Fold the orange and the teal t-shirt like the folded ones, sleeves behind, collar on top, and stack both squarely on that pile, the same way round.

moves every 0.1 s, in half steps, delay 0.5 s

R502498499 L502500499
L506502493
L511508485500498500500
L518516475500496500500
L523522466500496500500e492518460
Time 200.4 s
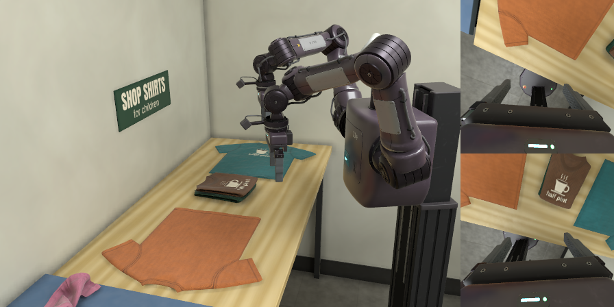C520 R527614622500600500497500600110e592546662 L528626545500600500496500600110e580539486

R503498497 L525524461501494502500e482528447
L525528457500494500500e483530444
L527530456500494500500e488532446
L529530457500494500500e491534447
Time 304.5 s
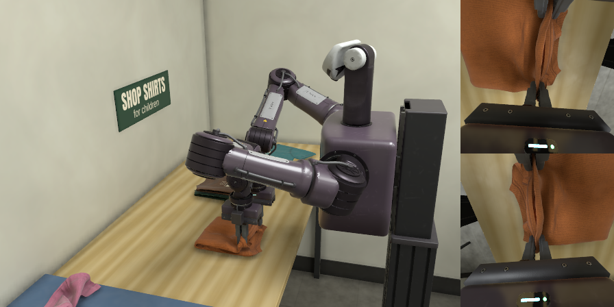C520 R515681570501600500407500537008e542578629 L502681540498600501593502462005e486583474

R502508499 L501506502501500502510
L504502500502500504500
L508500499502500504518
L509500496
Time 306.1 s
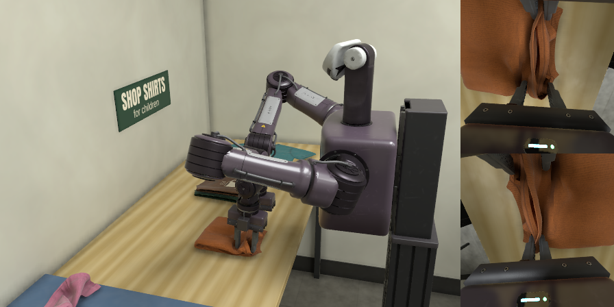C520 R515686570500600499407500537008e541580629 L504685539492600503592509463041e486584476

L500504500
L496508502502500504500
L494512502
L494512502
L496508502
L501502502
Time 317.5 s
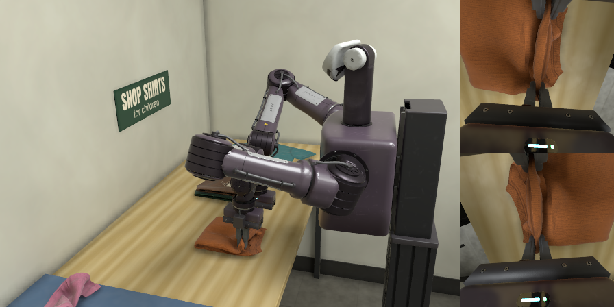C520 R514684570496600502407496537008e541578628 L502684540494600502593506463006e486585475

R509500496499500498500 L509500496
R509500496499500498509 L509500496499500498511
R509500496 L509500496e502494504
R511500495 L512500497
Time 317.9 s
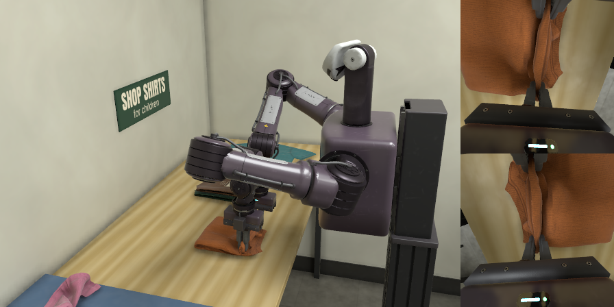C520 R515685570496600502407495537008e541579628 L503685540496600502593505463006e486586475

R513500495499500498500 L514498496
R515500494 L515498494499500498500
R517500493 L515500494
R518500492 L518502492
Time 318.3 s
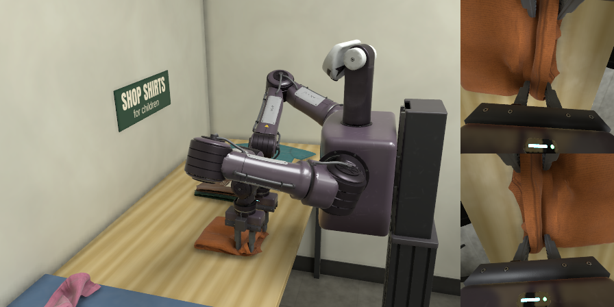C520 R516685569497600502407496537030e540579628 L504686539497600501593503463030e486585475

R520500491499500498500 L520500491
R520500491 L520500491
R518500492 L520500491499500498500
R520500491 L520500491
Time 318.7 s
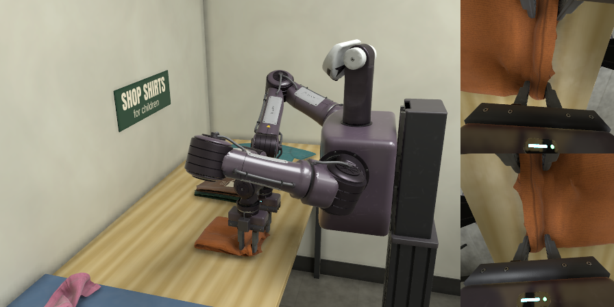C520 R519686568497600501407497537030e540579628 L507686538498600501593502463030e486585475

R520500491 L518500492
R518500492499500498500 L518502492499500498500
R517500493 L517502493
R515502494 L515500494
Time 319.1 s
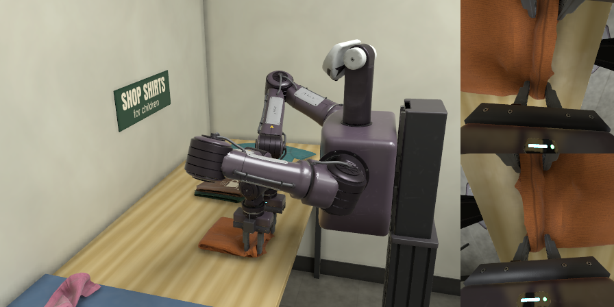C520 R523686566498600501407498537030e540580628 L511686536498600501593502463030e486586475

R511500495 L513500495
R509500496499500498500 L511500495
R507498497 L507498497499500498500
R506496498 L504494500
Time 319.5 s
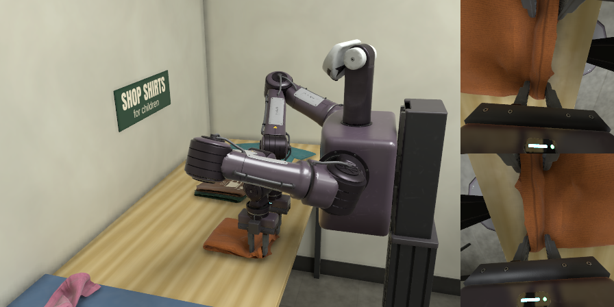C520 R527686565499600501407499537030e539580627 L515686535499600501593501463030e486586475

R504490498 L502490499
R504484498 L504486498
R504482498 L504482498
R502482499 L502480499
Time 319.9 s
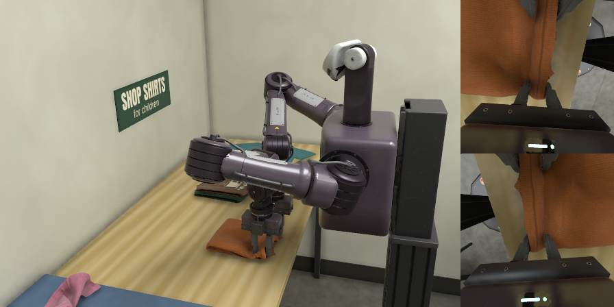C520 R529686564500600500407500537030e539580627 L517686534500600500593500463030e485587475

R502480499e510484502 L502480499
R502480499e510484504 L502482499
R502484499e508490503 L502484499
R502486499 L502484499
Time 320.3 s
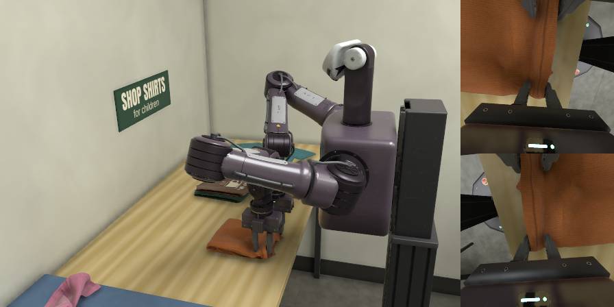C520 R529683564500600500407500537030e540579627 L517683534500600500593500463030e486585475

R502486499 L502486499
R502488499 L502490499
L502494499
hold
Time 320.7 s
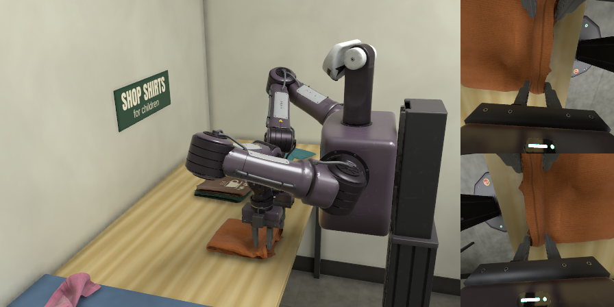C520 R529680564500600500407500537030e542576628 L517680534500600500593500463030e487583473

hold
hold
hold
hold
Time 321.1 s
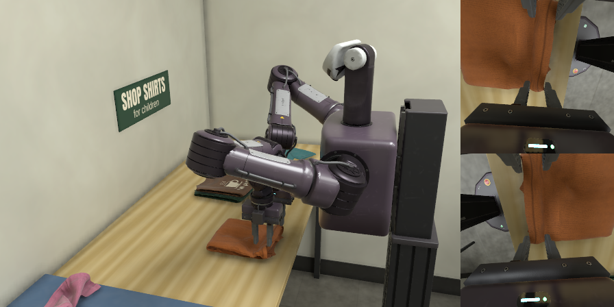C520 R530677564500600500407500537030e543575628 L517678534500600500593500463030e487582473

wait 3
R493498503 L494500502
R483500507 L483500507e502494499
R476500510 L474500511
R471500513 L471500514
R467502514 L470500515
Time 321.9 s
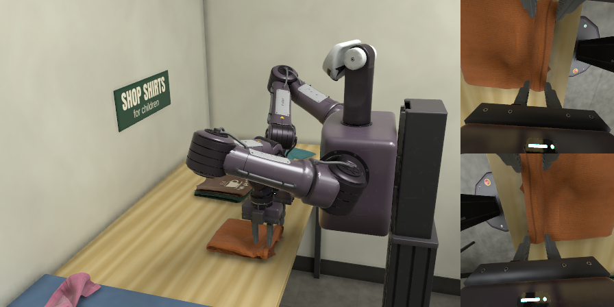C520 R530677564500600500407500537030e543575628 L517677534500600500593500463030e487582473

R466502512 L469502513
R470502511 L472504512
R472504512 L474504511
R474506511e497500499 L474504511
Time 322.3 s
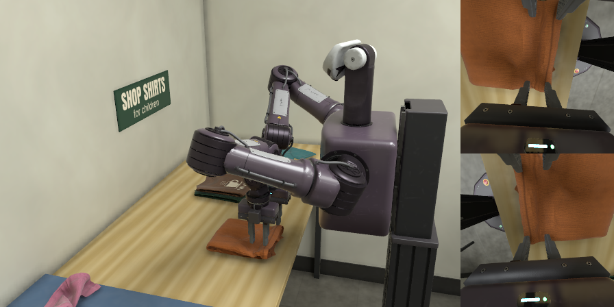C520 R525678566500600500407500537030e544575629 L513678536500600500593500463030e487581473

R476508510 L476508510
R479514507 L480516509
R483522507 L483520507
R487522505 L489520505
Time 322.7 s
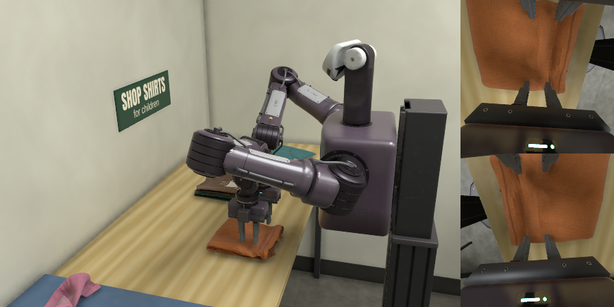C520 R518678569500600500407500537030e543577630 L506679539500600500593500463030e487582473

R493516503 L493516503
R498508501 L498508501
hold
hold
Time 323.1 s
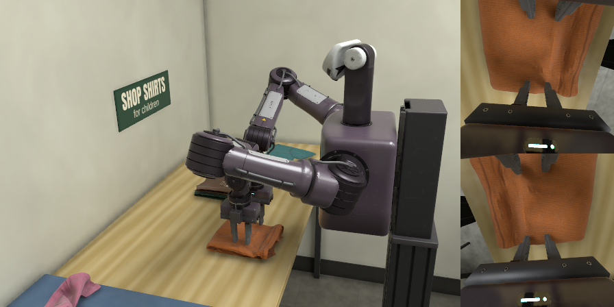C520 R512681571500600500407500537030e542578629 L500681541500600500593500463030e486584475

hold
R502500499 L500500500
R502506499 L500506500
R502510499498500501500 L502512499
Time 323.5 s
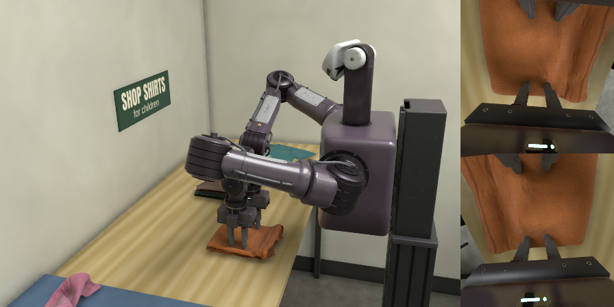C520 R511684572500600500407500537030e541580629 L499684542500600500593500463030e486585476

R502508499 L502510499
R502506499 L500506500
hold
R502502499 L502500499
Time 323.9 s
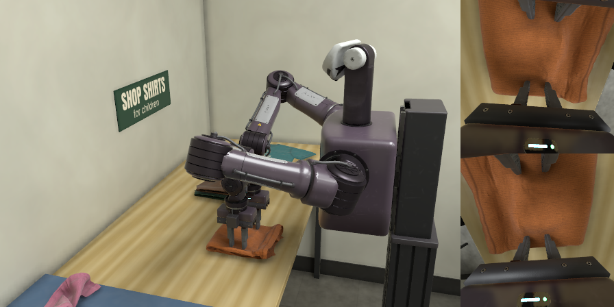C520 R511685572500600500407500537030e541580629 L499685542500600500593500463030e486586476

R502502499 L502500499
R502502499 L502502499
R502502499
hold
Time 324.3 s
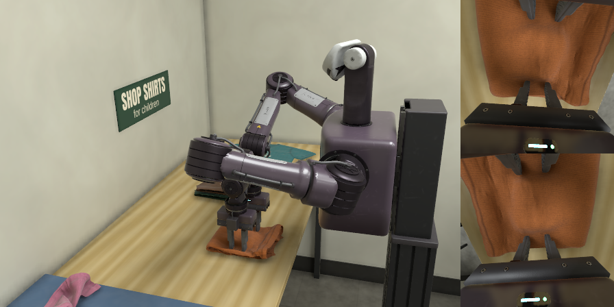C520 R511687571500600499407500537030e540581629 L499687542500600500593500463030e485587476

R507502497 L506502498
R513502495 L513502495
R517502493 L518502492
R522502491500498500500 L524502490
R528502488 L528502488500498500500
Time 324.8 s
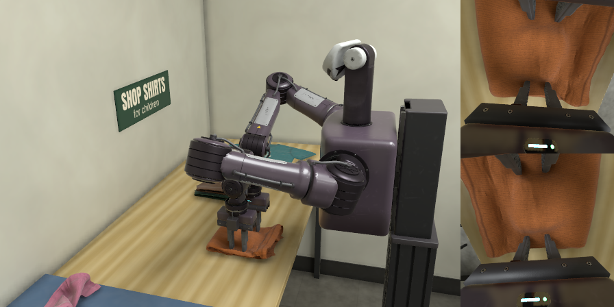C520 R511687572500600499407500537030e540581629 L499687542500600500593500463030e485587476

R528502490 L529502487
R528502490501498497500 L531502487500498500500
R529502487 L531502487
R529502487500498500500 L529502486
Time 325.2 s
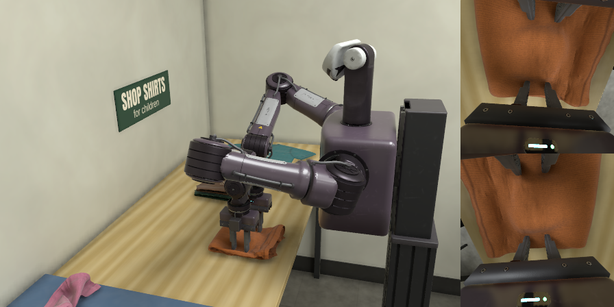C520 R513687570499600499407499537030e540581629 L502687541500600500593500463030e485587476

R529502487 L530502485497498499500
R529502487499498498500 L531502487
R529502487 L531502487
R529502487 L531504487500498500500
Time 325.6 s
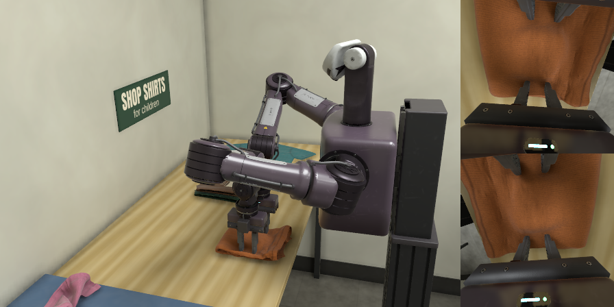C520 R519687568500600500407500536030e540582629 L508687539499600501593501465030e485588475

R530502489500498500500 L531502487
R530502489 L531502487
R529502487499498498500 L531504487499498498500
R526502489 L528502488
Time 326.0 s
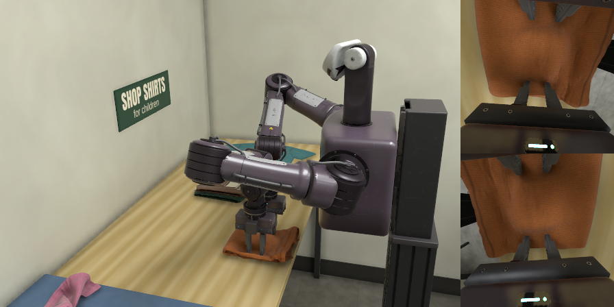C520 R524687566500600500406500534030e539582628 L513687536499600500594501465030e485588476

R524504490500498500500 L525502487
R520502491 L522502491
R517502495 L517502493
L511502495
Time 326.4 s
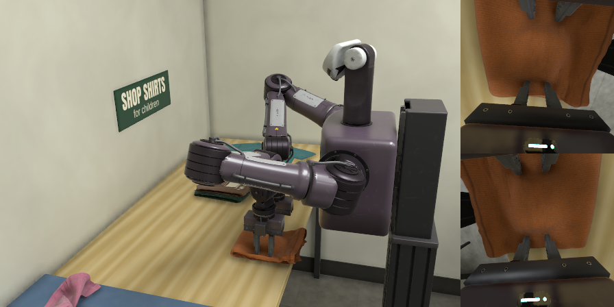C520 R530687563499600499406500533030e538582627 L519687534499600500594501467030e485589477

R506502498
hold
hold
hold
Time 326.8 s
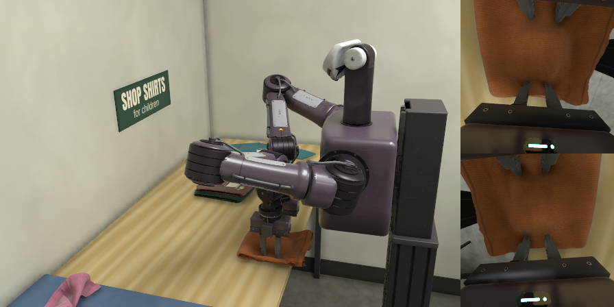C520 R534687562499600499405499533030e537583626 L523687532499600500595501467030e485589478

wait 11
R503496501501498502507 L501496497501500502507
R501486502502498506519 L499486498502498506519
R498476501504500509500 L500476500503498507500e510466504
R496470500505500511531 L498470501502500510529e515450509
R496468502505500511500 L496468500503500512500e516456506
R496468502505500511529 L496468502505500511512e513468501
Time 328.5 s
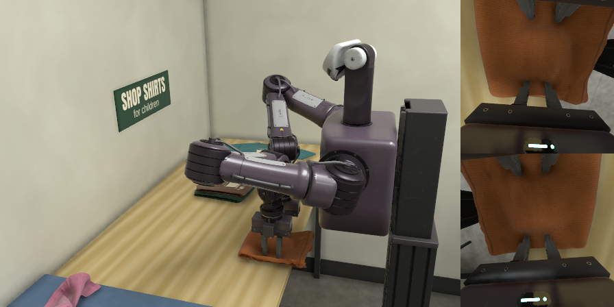C520 R534687562499600499405499532030e538582626 L524687532499600500595501467030e485589478

R496470502504500509500 L496472502505500511500
R499474498504498509500e493528509 L496476502504500509500e512474502
R497478499503500507507e478588525 L497478499503500507507e515472500
R497486503502502506500e483576520 L498478501503500507500e513476499
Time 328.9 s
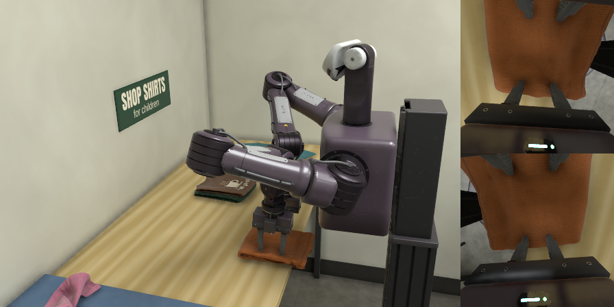C520 R533682562492600502406492532051e539577625 L523681532492600502594508468061e488580479

R497492503e495534509 L498482501502500506500
R500496500
hold
hold
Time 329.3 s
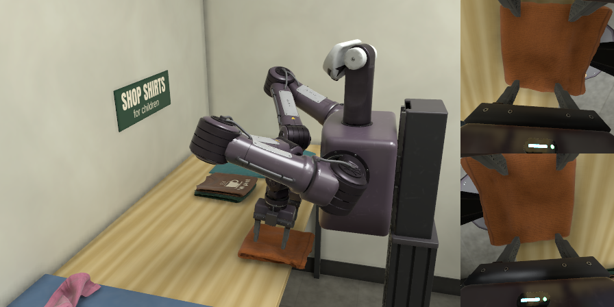C520 R532675562485599505406484531079e537583627 L522676532485599505594516469079e490574479

hold
B498500500
B491500500
L504498498499500503500 B480500499
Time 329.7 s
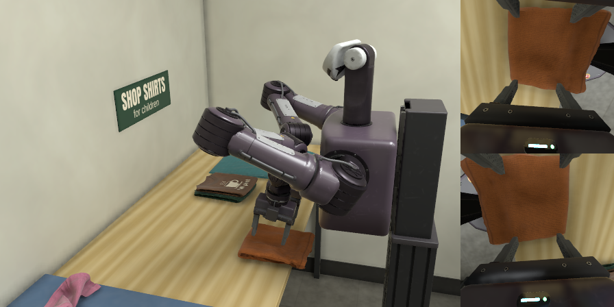C520 R531674563483598506407482532080e537588628 L521673532482598507593520469080e491572479

B467499499
L508496499501500502500 B455499499
B446499498
B441500497
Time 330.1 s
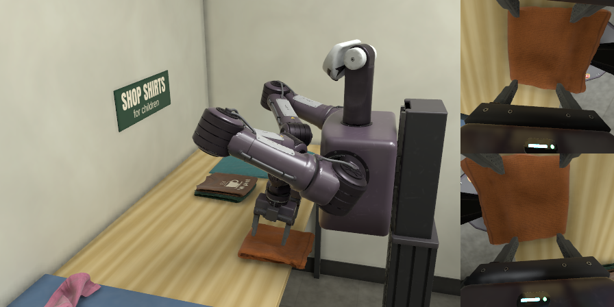C520 R532674563483598506407482532080e538588627 L522673532482598507593519469080e493572478

B439500498
B439499498
B442499498
B447499498
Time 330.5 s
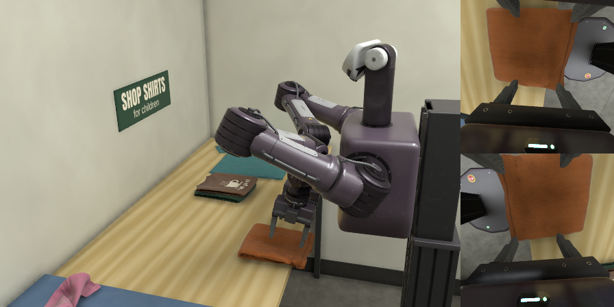C520 R551674557483598506407482532080e556587622 L540673527481598506593520469080e511571474

B455499499
B465499499
B477500499
B490500499
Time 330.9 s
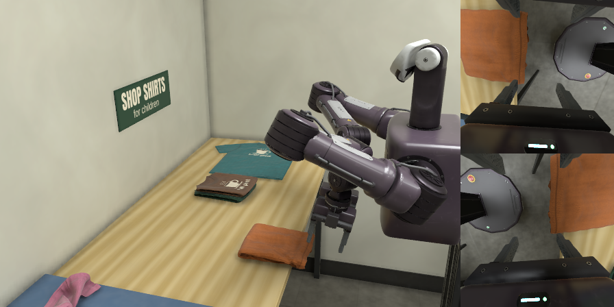C520 R577674549483598506407482533080e583588614 L566673519481598507593520468080e536572466

hold
hold
L502500499
hold
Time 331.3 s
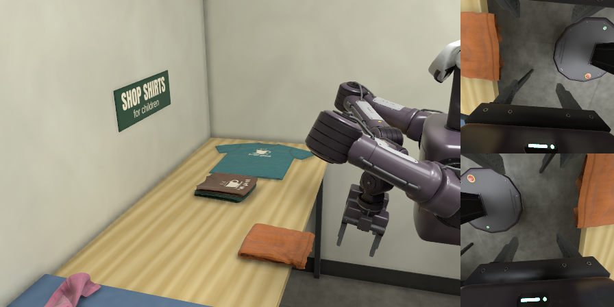C520 R593674544483598506407482533080e599588609 L582673514481598507592521468080e551572461

hold
hold
hold
hold
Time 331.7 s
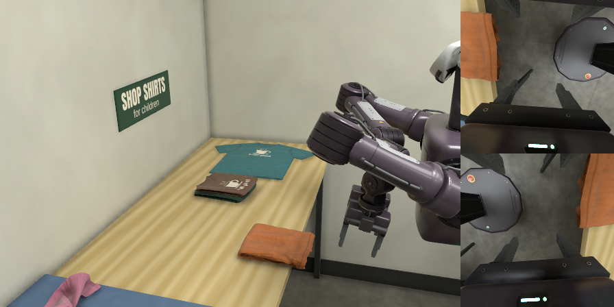C520 R592674545483598506407482533080e599588609 L581673514481598507593520468080e551572462

R494498501502500504500e501494502 L494500501502500504500
R486498504501498506505e508486503 L486498504504500505504
R478498505502498510500e507480501 L481498506505502507500
R473498507501500513508e509480501 L475498507507502510508
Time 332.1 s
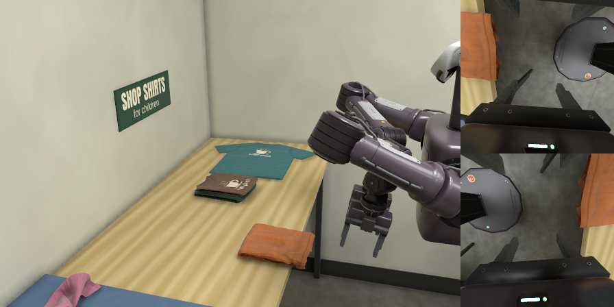C520 R593674544483598506407482533080e599588609 L582673514481598507592520468080e551572462

R470498506501498513500e511476500 L469500509507500512500
R466498508502498514513e510472498 L467500510507500512513
R461498510502498519500e510468493 L463500511508502514500
R459498511502498521505e509468492 L462498512512502517505
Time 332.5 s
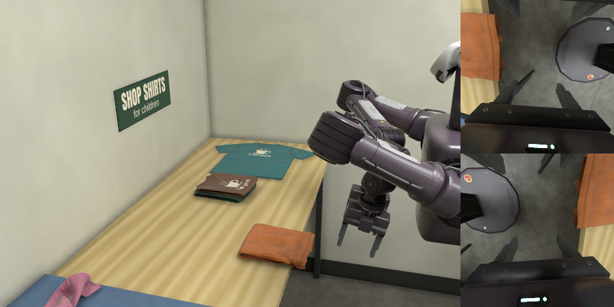C520 R589674545478597507408477532080e600585609 L579673515478597509591524467080e551571461

R459498511502496521500e511468489 L462500512512502519500
R461498510502496521505e508472488 L461500510512502519505
R463498511503498523500e501488493 L463500511512502517500
R465498510501498523505e499500498 L465500510512500517505
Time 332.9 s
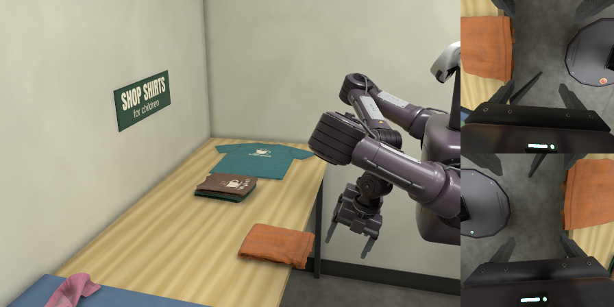C520 R581674547467594507411467531093e602578608 L571673517469594515588534468093e551571460

R467498510501496523500e496508502 L467500510512500519500
R472500510503496523500 L472502510510502519500
R477502508504498520500 L478504509510502518500
R478506505503498518500 L479508507510502518500
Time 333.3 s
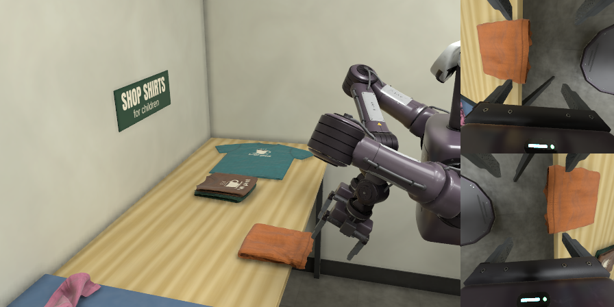C520 R572674550452587508417452528103e603573605 L562673520457587523582549471103e551572459

R482516503503498518500 L483516505509502516500
R484526504503498518500 L487526505509502516500
R489534505503496518500 L486534504509502516500
R489538505503496518500 L486538504507502517500
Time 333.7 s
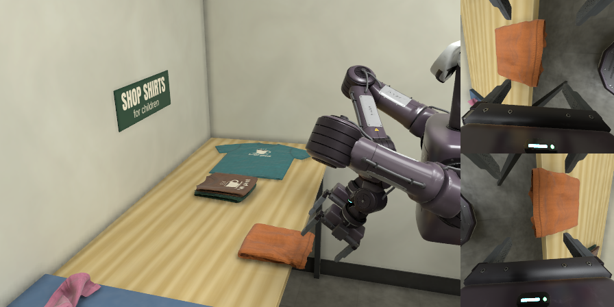C520 R565674552438578508425438525108e601574604 L555674522446578531574562475108e550574462

R488538503503498518500e470542476 L487538505507502517500
R486534504503498516500e471540473 L487534505506502515500
R484526504504500514500e482524477 L484526504505502513500
R481520506503500512500 L483520505507502510500
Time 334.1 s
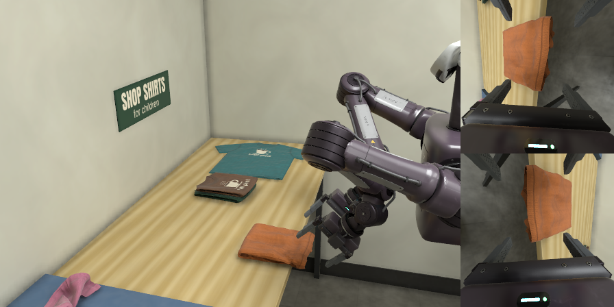C520 R561679553428569509434428522108e595581600 L551680523437569537566572478108e548581470

R476516506 L479516507e509484516
R475512507 L475512508501500502500
R473506507 L474506511
R475504508e506462478 L474504511
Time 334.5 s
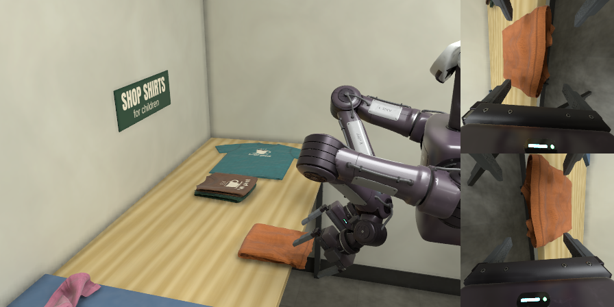C520 R557687555420559509443420519108e589590595 L547687525430559541557580481108e548590479

R477502508e512486519 L478502509
R479502507e518502547 L480500509e510478502
R481500506e518506542 L483500507e498490486
R484500504e514504527 L486500504e492498477
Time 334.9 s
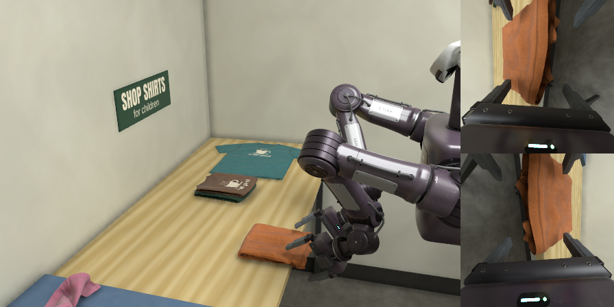C520 R551690557418556510446418519108e588583587 L541690527429556542554582482108e550585482

Re507500510 L492500501e495500487
R501498497 Le499498498
hold
hold
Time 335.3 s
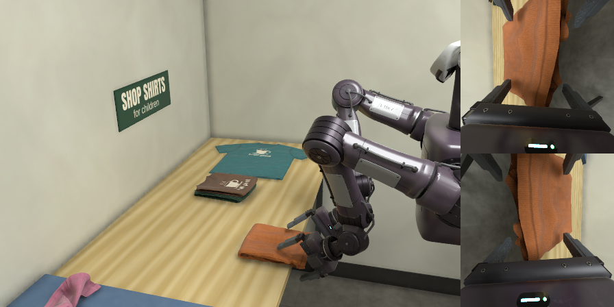C520 R546691559418557510446418519108e591583595 L536691529429557542555582482108e552581482

R504492498500498500500 L506490499
R503484497500498500496 L508480499501500502495
R503480497 L506478499
R504480498501500502492 L504482500500500500492
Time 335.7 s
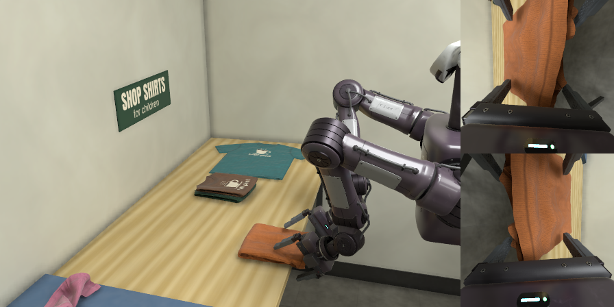C520 R545691559418557510446418519108e592583597 L534691529429557542555582482108e551581479

R502484499 L504486498
R502486499500500500492 L504486498e500490485
R502486499 L502486499501500502492e498494486
R502486499500500500492 L502486499501500502483e500494489
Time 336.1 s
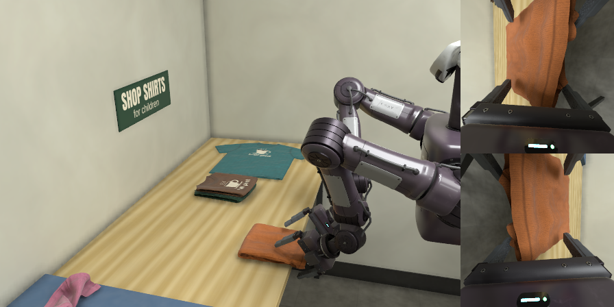C520 R545689559418557509445418518108e593581597 L535688529429556542554582482108e551580477

R501486497 L503488501500500500500e498494486
R501488497500500500491 L503488501500500500492e497498482
R502490499 L503488501e499496487
R502492499 L502492499e501496497
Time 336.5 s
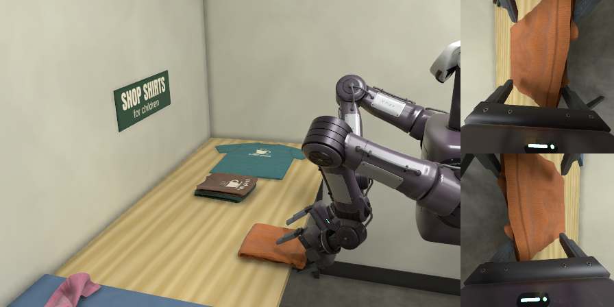C520 R545686559418557509445418518091e595580599 L535685529429556542554582482092e550578474

Le500498500
hold
hold
R501498497500500500491 L502498499500500500491
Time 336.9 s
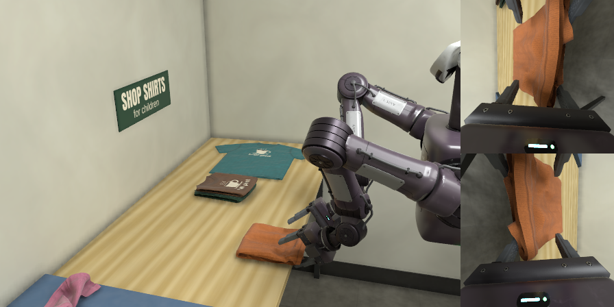C520 R545683559418557509445418518074e597578601 L535683529429556542554582482075e550578471

hold
R504496498 L504496500
hold
R502498499
L502500499
